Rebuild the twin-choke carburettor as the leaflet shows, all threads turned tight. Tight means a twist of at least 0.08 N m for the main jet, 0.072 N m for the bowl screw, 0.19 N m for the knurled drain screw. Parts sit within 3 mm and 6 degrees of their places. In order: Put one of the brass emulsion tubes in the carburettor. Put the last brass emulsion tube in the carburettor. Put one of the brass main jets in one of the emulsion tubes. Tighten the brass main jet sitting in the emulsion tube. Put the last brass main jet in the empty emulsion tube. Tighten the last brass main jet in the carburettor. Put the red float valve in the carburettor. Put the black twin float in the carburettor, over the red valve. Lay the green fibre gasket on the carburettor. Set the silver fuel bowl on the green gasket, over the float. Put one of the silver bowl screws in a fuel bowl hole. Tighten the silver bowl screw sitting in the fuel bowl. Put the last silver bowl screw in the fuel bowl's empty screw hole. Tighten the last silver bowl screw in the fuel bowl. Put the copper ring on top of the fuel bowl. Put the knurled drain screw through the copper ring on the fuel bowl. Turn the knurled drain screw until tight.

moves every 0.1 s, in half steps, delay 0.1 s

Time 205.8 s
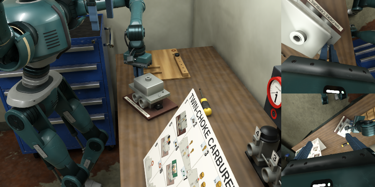C533 R467571458501600500528500596110e406530415 L490651501500600500420500560008e489581576

L500504498500608502500
L500504498500604502500e500500498
L500504498500606502500
L500504498500606502500
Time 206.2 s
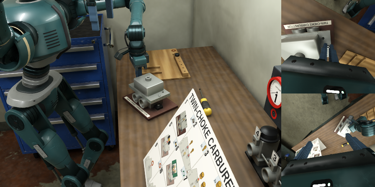C533 R467571457501600500528500596110e406530415 L490651501500600500484500599008e489581575

L500504498502608500500
L500504498502606500500
L500504498502606502500
L500504498502606502500e500500498
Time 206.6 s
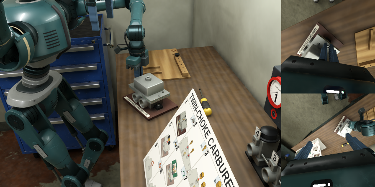C533 R467571457501600500528500596110e406530415 L490652501500600500558500581008e489582576

L500504498500606502500
L500504498500598502500
L500504498500562500500
L500504498500526500500
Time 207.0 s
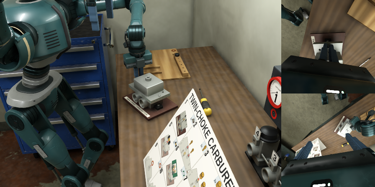C533 R467571457501600500528500596110e406531415 L490652501500600500597500523008e489583576

hold
hold
L500504498496500498500
L498502498492500495510
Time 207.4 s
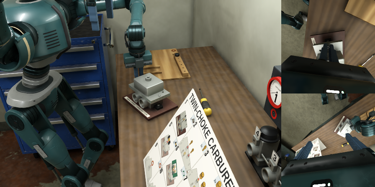C533 R467571457501600500528500596110e406531415 L490652501500600500598500518008e489583576

L498502498494500496505
L498504498498492498500
L500504500498454500500
L502504500496412502500
